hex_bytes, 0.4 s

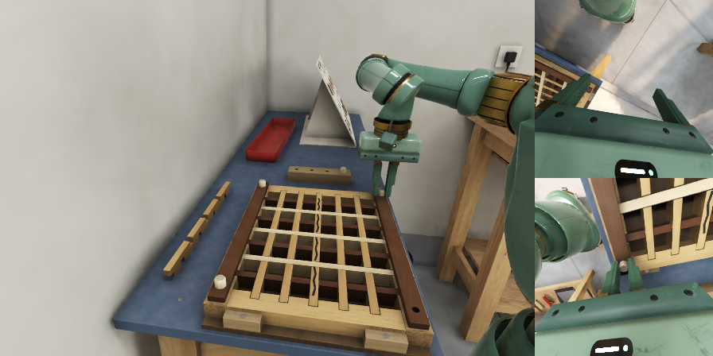R 243 315 623, 0 100 -1, -99 0 17, 15. L 350 140 211, 0 100 0, 17 0 -98, 110. Base. Camera 361, 0 42 91, 100 0 0

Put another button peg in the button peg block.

7FA7FE6FA800800800FFF800800800800800800000800800800
